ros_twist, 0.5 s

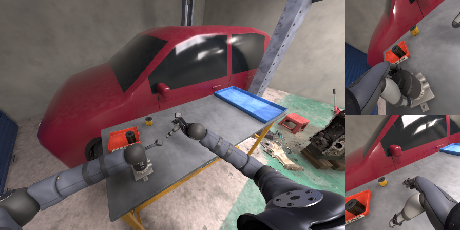R 586 -200 174, 44 56 -70, 79 -62 0, 96, tips 15 -12 123, 21 106 124, 4 106 125, -12 107 122, -28 104 102. L 502 11 107, 0 1 -100, -98 -18 0, 73, tips 15 -2 125, 21 -91 125, 4 -90 125, -12 -89 122, -26 -83 111. Base. Camera 131 -32 656, 73 -29 -62, -36 -93 0

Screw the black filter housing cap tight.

right_twist: {linear: {x: 0.000, y: 0.000, z: 0.000}, angular: {x: 0.00, y: 0.00, z: 0.00}}
right_gripper: {position: 0.096}
right_thumb: {thumb_x: 0.000, thumb_y: 0.000, thumb_z: 0.000}
right_index: {index_x: 0.000, index_y: 0.000, index_z: 0.000}
right_middle: {middle_x: 0.000, middle_y: 0.000, middle_z: 0.000}
right_ring: {ring_x: 0.000, ring_y: 0.000, ring_z: 0.000}
right_little: {little_x: 0.000, little_y: 0.000, little_z: 0.000}
left_twist: {linear: {x: 0.000, y: -0.001, z: 0.001}, angular: {x: 0.00, y: 0.00, z: 0.01}}
left_gripper: {position: 0.055}
left_thumb: {thumb_x: 0.008, thumb_y: -0.103, thumb_z: -0.027}
left_index: {index_x: -0.001, index_y: 0.050, index_z: -0.006}
left_middle: {middle_x: 0.001, middle_y: 0.022, middle_z: -0.004}
left_ring: {ring_x: 0.000, ring_y: 0.003, ring_z: 0.000}
left_little: {little_x: -0.001, little_y: -0.006, little_z: 0.001}
cmd_vel: {linear: {x: 0.000, y: 0.000}, angular: {z: 0.000}}
